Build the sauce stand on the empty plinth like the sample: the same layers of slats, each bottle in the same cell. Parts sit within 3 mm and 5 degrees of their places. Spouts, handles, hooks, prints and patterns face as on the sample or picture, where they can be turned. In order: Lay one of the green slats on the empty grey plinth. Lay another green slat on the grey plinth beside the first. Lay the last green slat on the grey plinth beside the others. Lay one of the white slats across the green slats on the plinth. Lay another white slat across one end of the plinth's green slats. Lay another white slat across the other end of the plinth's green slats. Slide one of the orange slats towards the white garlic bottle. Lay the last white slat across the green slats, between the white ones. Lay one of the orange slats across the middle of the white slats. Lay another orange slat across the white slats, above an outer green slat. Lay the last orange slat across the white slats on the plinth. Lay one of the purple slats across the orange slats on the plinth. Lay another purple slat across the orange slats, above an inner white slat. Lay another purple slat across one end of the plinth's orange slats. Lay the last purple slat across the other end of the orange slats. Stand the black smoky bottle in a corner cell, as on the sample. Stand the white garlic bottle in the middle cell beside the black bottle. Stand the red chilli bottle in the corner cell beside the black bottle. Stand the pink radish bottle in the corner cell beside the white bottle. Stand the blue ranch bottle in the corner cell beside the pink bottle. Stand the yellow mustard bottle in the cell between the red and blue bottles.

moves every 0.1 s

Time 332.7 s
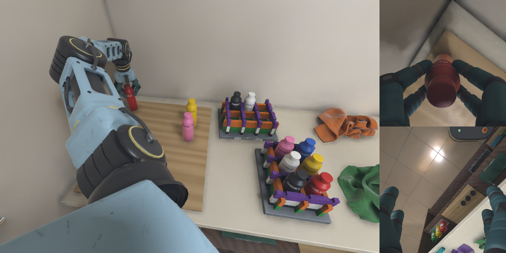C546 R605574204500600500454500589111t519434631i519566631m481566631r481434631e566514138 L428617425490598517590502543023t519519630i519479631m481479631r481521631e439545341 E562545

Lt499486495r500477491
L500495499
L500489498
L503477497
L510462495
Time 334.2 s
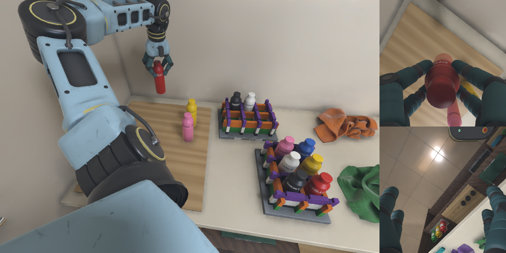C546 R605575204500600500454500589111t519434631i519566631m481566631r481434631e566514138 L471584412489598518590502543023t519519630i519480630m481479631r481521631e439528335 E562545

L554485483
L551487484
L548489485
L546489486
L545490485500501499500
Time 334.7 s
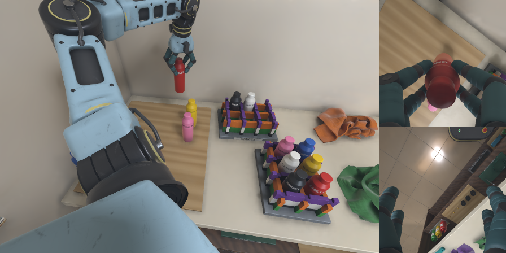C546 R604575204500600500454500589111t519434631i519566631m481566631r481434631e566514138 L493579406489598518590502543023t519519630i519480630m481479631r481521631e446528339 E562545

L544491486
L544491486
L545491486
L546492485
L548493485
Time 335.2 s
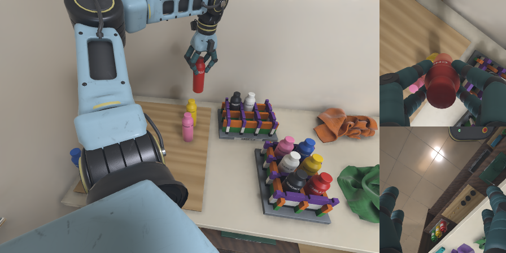C546 R604575204500600500454500589111t519434631i519566631m481566631r481434631e566514138 L512575401489598518590502543023t519519630i519480630m481479631r481521631e457524342 E562545

L550495484
L552497484
L554500483
L555504483
L555510484
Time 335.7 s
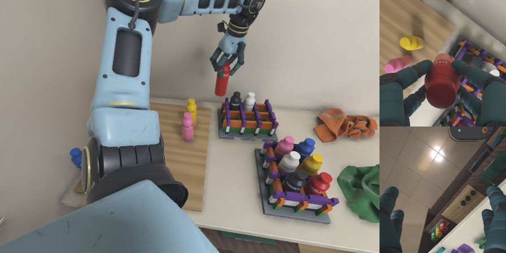C546 R604575204500600500454500589111t519434631i519566631m481566631r481434631e566514138 L534576394489598518590503543023t519519630i519480630m481479631r481521631e474518342 E562545

L553519484
L545528486
L532535490
L518535494
L507527497
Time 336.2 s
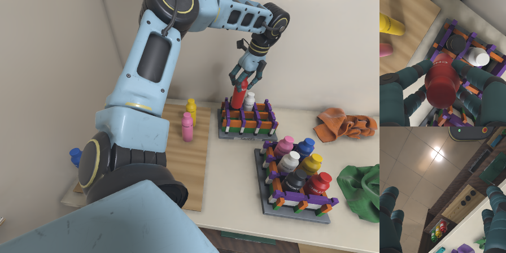C546 R604575204500600500454500589111t519434631i519566631m481566631r481434631e565514137 L549588390489598517591503542023t519519630i519480630m481479631r481521631e489521342 E562545

L501517498
L499508499
hold
hold
hold
hold
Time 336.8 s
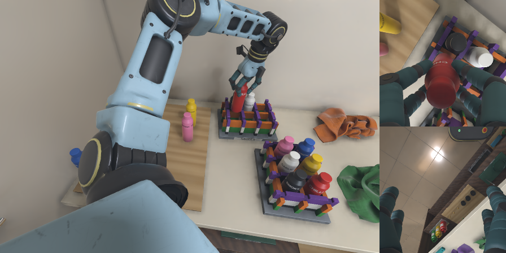C546 R604575204500600500454500589111t519434631i519566631m481566631r481434631e566514137 L550592390490598518591502542023t519519630i519480630m481479631r481521631e490522342 E562545

hold
Lt500488496i500522491
L499499498499501500500
L499501498499502500500
L498503497498503499500
L498504496497503499500
L498507496497503499500
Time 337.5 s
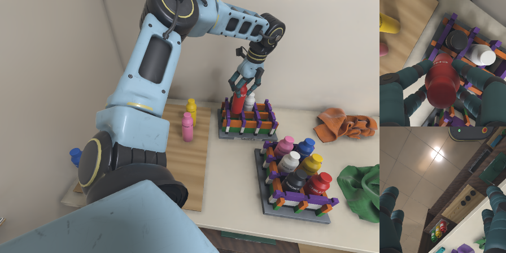C546 R604575204500600500454500589111t519434631i519566631m481566631r481434631e566514137 L550593389491598515592502539022t519519630i519480630m481480631r481521631e489523343 E562545

L498511497
L499518498
L499525499
L499532499
L499536499
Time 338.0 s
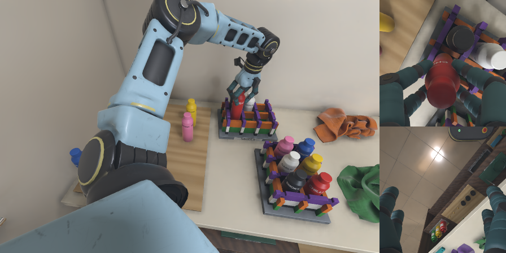C546 R604575204500600500454500589111t519434631i519566631m481566631r481434631e566514137 L549604389491599514592503538022t519519630i519480630m481480631r481521631e490526344 E562545

L499535499
L499529499
L499521499
L499514498
L499509498
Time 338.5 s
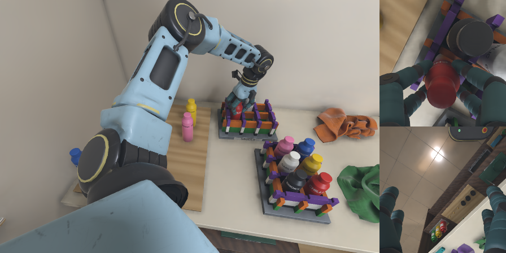C546 R604575204500600500454500589111t519434631i519566631m481566631r481434631e565514137 L550615389491599514592503538022t519519630i519480630m481480631r481521631e493530345 E562545

hold
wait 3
L499500500t499491497i500517493m500518493r500483494
Lt500497499i500506498m500506498r500494498
Lt500501500i500499500m500499500r500501500
Lt500503500i500497500m500497500r500503500
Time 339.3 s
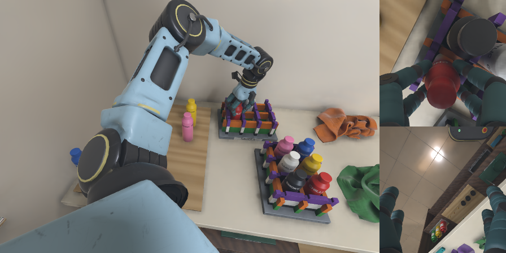C546 R604575204500600500454500589111t519434631i519566631m481566631r481434631e566514138 L550615389491599514592503538026t519521630i519478630m481478631r481522631e493530346 E562545

Lt500505500i500495500m500496500r500505500
Lt499507500i500494500m500495500r500506500
Li500494501m500495500r500505500
Li500498501m500497500r500502500
L499498499m500499500
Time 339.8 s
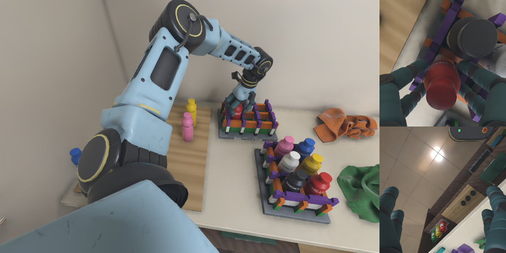C546 R604575204500600500454500589111t519434631i519566631m481566631r481434631e566514137 L550615389491599514592503538039t519528630i519472631m481472631r481528631e493531346 E562545

L499493499t500500501
L499485499
L499471499
L498458499e491488497
L497448498
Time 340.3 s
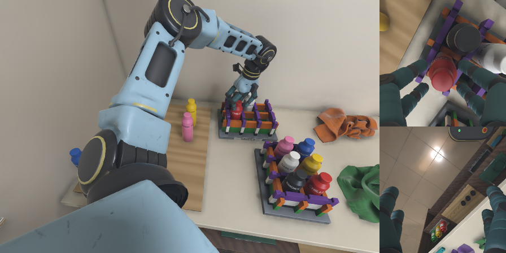C546 R604575204500600500454500589111t519434631i519566631m481566631r481434631e565514137 L549605389492599514592502538039t519528631i519473631m481472631r481528631e491528345 E562545

L494446497
L490454496499499500500
L484467495499498500500
L475482493498497499500
L467492490497496499500
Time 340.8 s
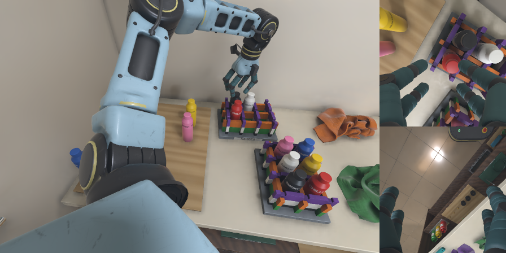C546 R604575204500600500454500589111t519434631i519566631m481566631r481434631e565514138 L543590387492599513591502540039t519528631i519473631m481472631r481528631e483522344 E562545

L462499488497495499500
L462501488497495499500
L465502489497495498500
L468502489497496499500
L471503490497496499500
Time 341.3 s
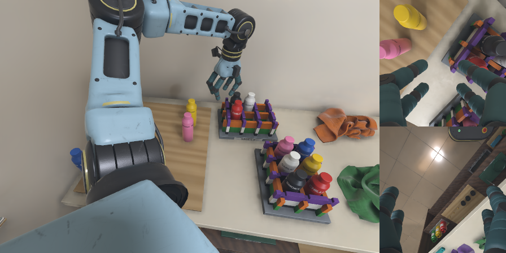C546 R604575204500600500454500589111t519434631i519566631m481566631r481434631e566514138 L529590383494600508589501546039t519528631i519473631m481472631r481528631e465523344 E562545

L474503491498497499500
L477502492498497499500
L479502492498497499500e478512499
L480502493e480511498
L482502493499498500500e482509497
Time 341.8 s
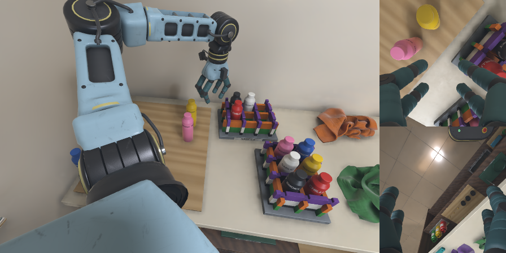C546 R604575204500600500454500589111t519434631i519566631m481566631r481434631e566514138 L520592380496600505587501550039t519528631i519473631m481472631r481528631e454528343 E562545

L482502493499498500500
L482502493499498499500
L481502493498497499500
L480502493
L479503493498497499500
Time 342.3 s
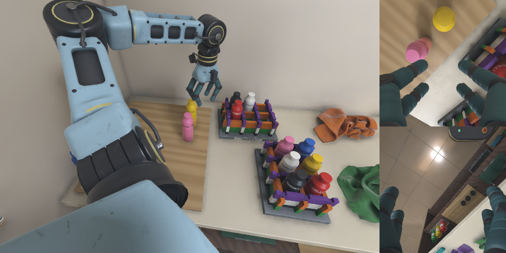C546 R604575204500600500454500589111t519434631i519566631m481566631r481434631e566514138 L512593378497600503585500553039t519528631i519473631m481472631r481528631e447529340 E562545

L478505493499497499500
L475507492498497499500
L473509491498497499500
L473515491498497499500
L475520492498497499500
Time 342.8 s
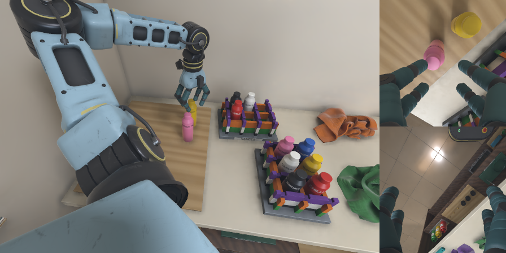C546 R604575204500600500454500589111t519434631i519566631m481566631r481434631e566514138 L502597375499600501582500557039t519528631i519473631m481472631r481528631e440525334 E562545

L483520494499497499500
L491517496
L497510498
hold
hold
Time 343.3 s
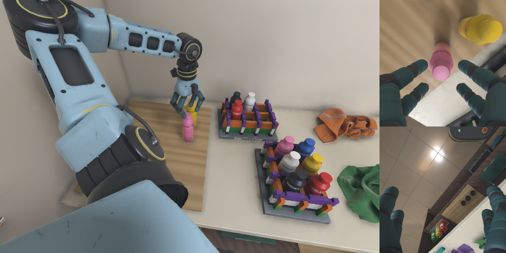C546 R604575204500600500454500589111t519434631i519566631m481566631r481434631e566514138 L498603374500600500581500559039t519528631i519473631m481472631r481528631e438525332 E562545

hold
hold
Le494514503
Le488526505
Le487534507
Le489535507
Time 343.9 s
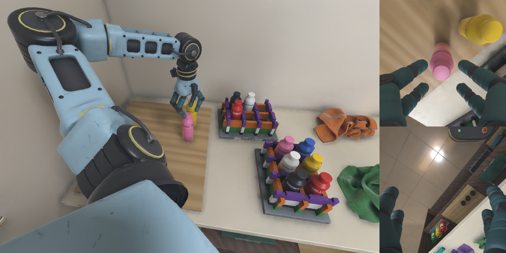C546 R604574204500600500454500589111t519434631i519566631m481566631r481434631e566514138 L498603374500600500581500559039t519528631i519473631m481472631r481528631e435531334 E562545

Le491534506
Le494533506
Le495532505
Le498529505
Le499526504
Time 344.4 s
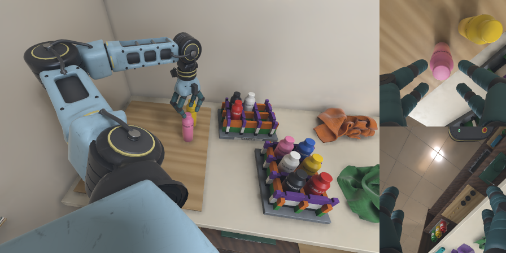C546 R605574204500600500454500589111t519434631i519566631m481566631r481434631e566514138 L498603374500600500581500559039t519528631i519473631m481472631r481528631e432545336 E562545

Le499524503
hold
Le501511502
hold
hold
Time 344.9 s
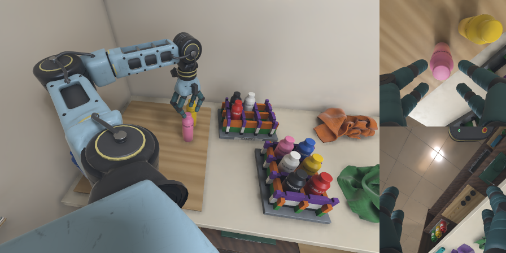C546 R604574204500600500454500589111t519434631i519566631m481566631r481434631e566514138 L498603374500600500581500559039t519528631i519473631m481472631r481528631e432551337 E562545

hold
hold
L499504498
L499508498
L499516497
L499521497
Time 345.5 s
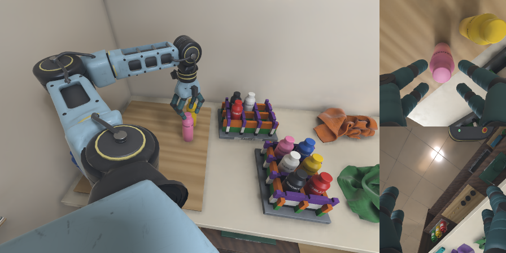C546 R604574204500600500454500589111t519434631i519566631m481566631r481434631e566514138 L498605374500600500581500559039t519528631i519473631m481472631r481528631e432551336 E562545

L499525498
L499525498
L499520499
L499514499
L499508499
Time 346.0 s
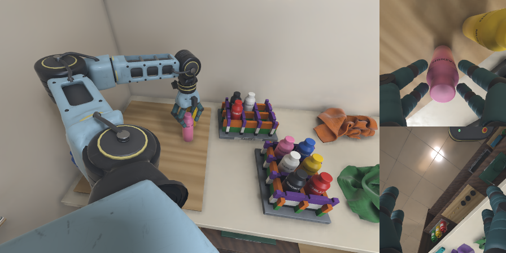C546 R604574204500600500454500589111t519434631i519566631m481566631r481434631e566514138 L498615373500600500581500559039t519528631i519473631m481472631r481528631e432551336 E562545

hold
hold
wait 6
Lt500494500i500506500m500505500r500495500
hold
Lt500494500i500506500m500505500
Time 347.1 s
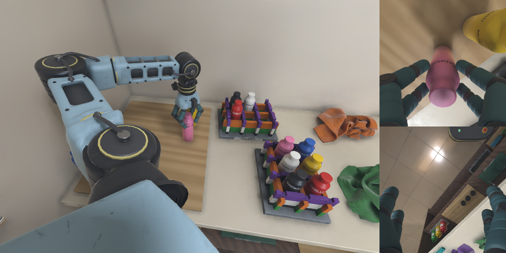C546 R604574204500600500454500589111t519434631i519566631m481566631r481434631e566514138 L498616373500600500581500559031t519523631i519476631m481475631r481525631e432551337 E562545

Lt500494500i500506500m500505500r500495500
Lt500497500i500506500m500501500r500500501
Lt500496499i500506498m500506499r500495499
Lt500491496i500514494m500515495r500486495
Lt500486494i500520491m500521492r500479492
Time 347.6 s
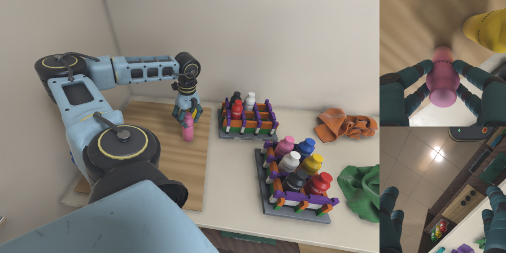C546 R605574204500600500454500589111t519434631i519566631m481566631r481434631e566514138 L498616373500600500581500559022t519519631i519481631m481478631r481522631e432551337 E562545

Lt500490496i500516494m500516494r500484494
L500499499r500485495
L500496499
L500492499
L499482499
L499471499
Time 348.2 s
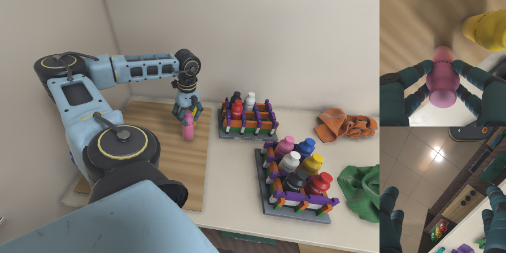C546 R604574204500600500454500589111t519434631i519566631m481566631r481434631e566514138 L498613373500600500581500559022t519519630i519481631m481479631r481522630e432551336 E562545

L499460499e498503499
L500452498t500489496i500517493m500518493r500483494
L500451498t499488496i500519492m500520493r500480493
L500456498t499486495i500521491m500522491r500478492
L499465499
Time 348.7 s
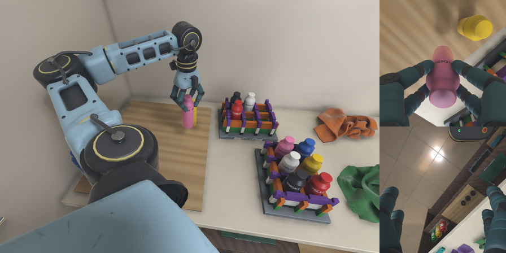C546 R604575204500600500454500589111t519434631i519566631m481566631r481434631e566514138 L498594373500600500581500559021t519519630i519481631m481479631r481521630e432552337 E562545

L499475499
L500485499r500479492
L500492499
hold
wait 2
R499497498 L499497498
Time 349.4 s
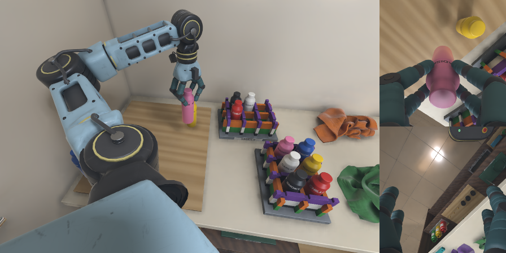C546 R604575204500600500454500589111t519434631i519566631m481566631r481434631e566514138 L498589373500600500581500559021t519519630i519481631m481479631r481521630e433552337 E562545

R499491498e500491500 L499490498e501493501
R499482499e500482500 L499481499e501483501
R499474499e500475501 L499472499e501476501
R499469499e499473501 L499468499e502474501
R500470498e499473501 L500469498e502475501
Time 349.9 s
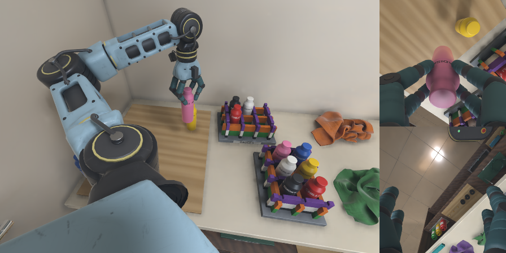C546 R604573204500600500454500589111t519434631i519566631m481566631r481434631e566514138 L498588373500600500581500559021t519519630i519481631m481479631r481521630e433552338 E562545

R500472498e500474501 L500472498e501475501
R500477498e501475500 L500476498e500475500
R499484499e502479500 L499483499e499477499
R499492499
hold
